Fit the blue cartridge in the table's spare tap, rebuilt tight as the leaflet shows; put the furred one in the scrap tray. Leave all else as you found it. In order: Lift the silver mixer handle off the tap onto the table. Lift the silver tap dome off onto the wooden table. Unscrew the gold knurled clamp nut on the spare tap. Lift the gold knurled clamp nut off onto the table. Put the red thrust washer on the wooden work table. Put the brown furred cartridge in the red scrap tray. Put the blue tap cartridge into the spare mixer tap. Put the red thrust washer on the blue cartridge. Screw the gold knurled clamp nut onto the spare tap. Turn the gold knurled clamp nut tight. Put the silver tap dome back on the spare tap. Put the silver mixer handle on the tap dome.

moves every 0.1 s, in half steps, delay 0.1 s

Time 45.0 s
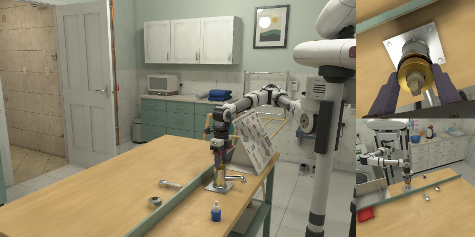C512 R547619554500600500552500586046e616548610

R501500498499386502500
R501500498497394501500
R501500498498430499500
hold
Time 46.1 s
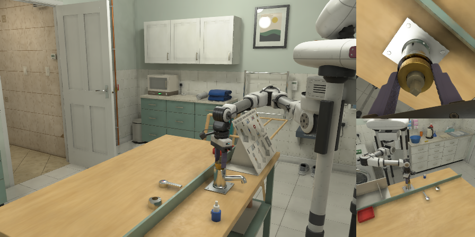C512 R547619554500600500464500593046e617550610

hold
hold
hold
R499500502500508500500
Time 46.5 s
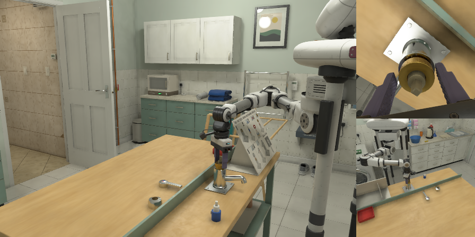C512 R547619554500600500464500593057e617550610

R499500502500544500500e500504500
R500500500500586500500
R500500500500608500500
R500500500501612498500
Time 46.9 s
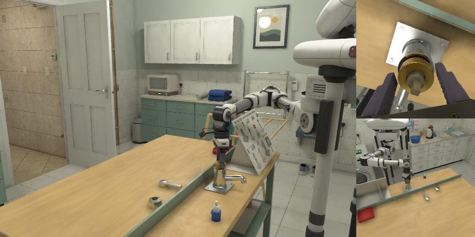C512 R547619554500600500503500600057e617550610

R500500500501614498500
R500500500500614500500
R500500500500614500500
R500500500500614500500
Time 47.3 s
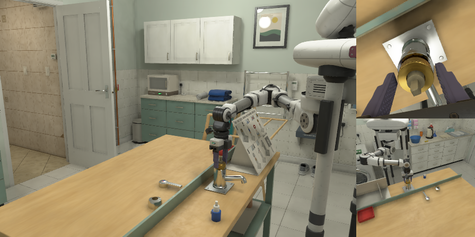C512 R547619554500600500574500567057e617548610

R500500500501614498500
R500500500501612498500
R500500500500612500500e499492497
R500500500500614500500
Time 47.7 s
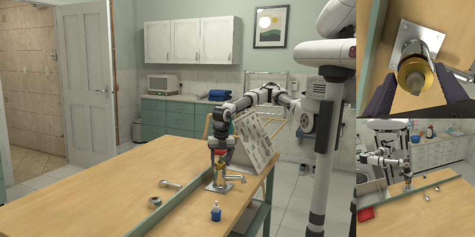C512 R547619554500600500600500494057e616545609

R500500500500614500500
R500500500500614500500
R500500500501612498500
R500500500501612498500
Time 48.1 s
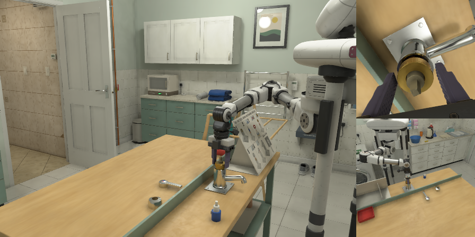C512 R547619554500600500565500424057e616543609

R500500500500614500500
R500500500500614500500
R500500500501614498500e499488497
R500500500501614498500
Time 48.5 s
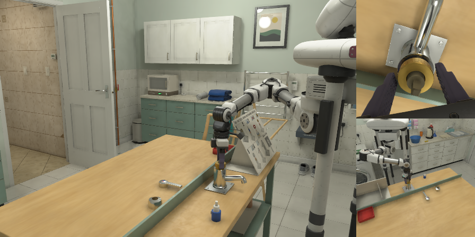C512 R547619554500600500490500400057e616539608

R500500500500612500500
R500500500500612500500
R500500500501614498500
R500500500501614498500
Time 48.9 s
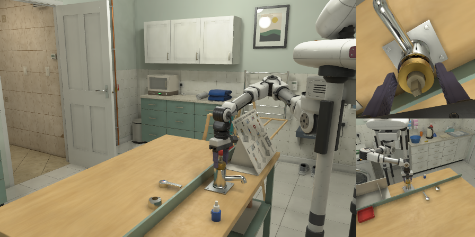C512 R547619554500600500422500438057e616536607

R500500500501614498500
R500500500500606500500
R500498500500568500500e499492497
R502500501500528500500
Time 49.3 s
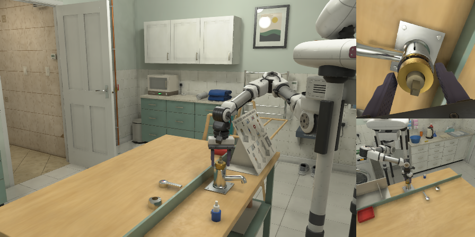C512 R547619554500600500400500509057e615531605

R500500500
R500500500500500500460
R500500500500498500460
R500500500500498500460
hold
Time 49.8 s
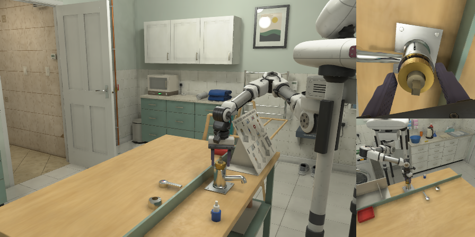C512 R547619554500600500401500514057e615531605

R500500500500500500460
R500500500500500500490
R500500500500494500490
R500500500500456500490
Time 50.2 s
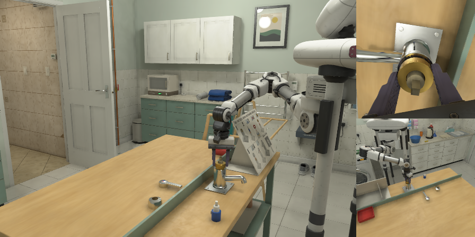C512 R547619554500600500401500513046e615532605

R500500500500414500500
R500500500500392500500
R500500500500388500500
R500500500499386502500
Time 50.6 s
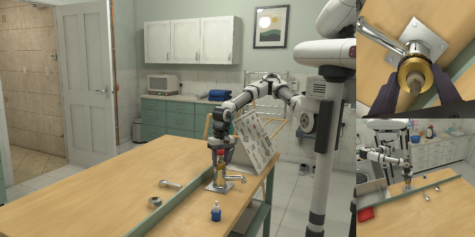C512 R547619554500600500410500456046e615534606

R500500500499386502500
R500500500499386502500
R500500500499386502500
R500500500499386502500
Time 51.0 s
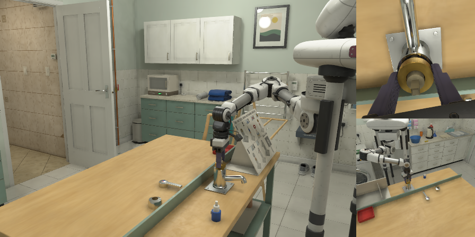C512 R547619554500600500469500405046e615537607

R500500500499386502500
R500500500497386501500e506524507
R500500500497386501500
R500500500497388501500
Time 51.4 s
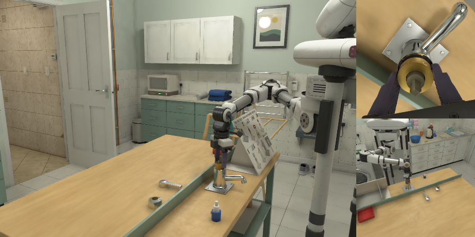C512 R547619554500600501547501412046e616541608

R500500500498388499500
R500500500498386499500
R500500500498386499500
R500500500498386499500
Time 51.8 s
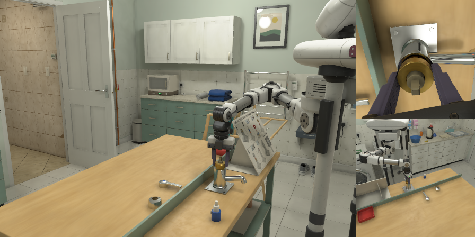C512 R547619554500600500596500473046e616544609

R500500500498386499500
R500500500500386500500
R500500500500386500500
R500500500500386500500
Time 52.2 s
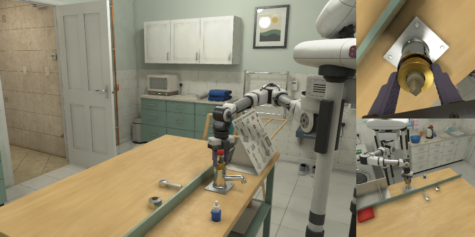C512 R547619554500600500586500550046e617546610

R500500500500388500500e499518502
R500500500500388500500
R500500500499386502500
R500500500500386500500
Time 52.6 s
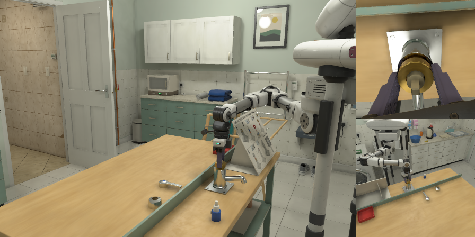C512 R547619554500600500524500597046e617549610

R500500500498394499500
R500500500498430499500
hold
hold
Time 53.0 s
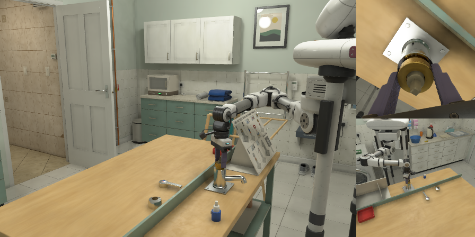C512 R547619554500600501464500593046e617550610

hold
R501500498498500499511
hold
hold
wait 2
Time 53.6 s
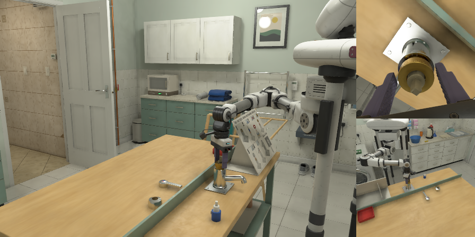C512 R547619554500600500464500593057e617550610

hold
R499500502500524500500
R499500502500566500500
R500500500500600500500
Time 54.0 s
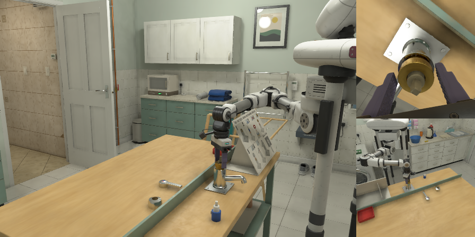C512 R547619554500600500475500597057e617551610

R500500500500612500500
R500500500501614498500
R500500500501614498500
R500500500500614500500e499494497
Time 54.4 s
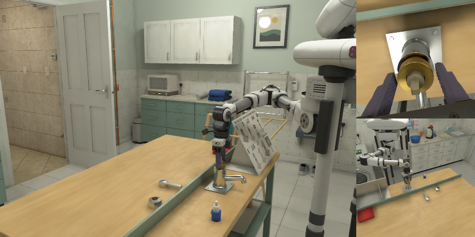C512 R547619554500600500551500586057e617548610

R500500500500612500500
R500500500500612500500
R500500500501614498500
R500500500501614498500
